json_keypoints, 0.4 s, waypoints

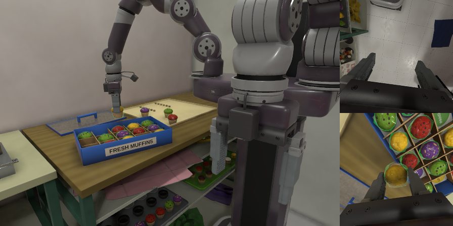R 279 -501 124, -1 0 -100, 60 80 -1, 51. L 466 174 172, 0 0 -100, 0 100 0, 94. Base. Camera 747 283 358, -68 -67 -28, -70 72 -2
{"right": {"points": [280.5, -501.2, 243.8, 257.4, -529.5, 124.0, 300.1, -472.2, 123.6]}, "left": {"points": [466.5, 174.1, 292.5, 466.4, 231.4, 172.6, 466.3, 117.4, 172.3]}, "base": [0.0, 0.0, 0.000]}

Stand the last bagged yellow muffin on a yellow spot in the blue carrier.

{"right": {"points": [435.6, -444.3, 236.8, 424.9, -477.2, 116.8, 446.2, -411.7, 116.8]}, "left": {"points": [466.9, 174.2, 292.3, 466.5, 231.5, 172.4, 466.5, 117.5, 172.2]}}
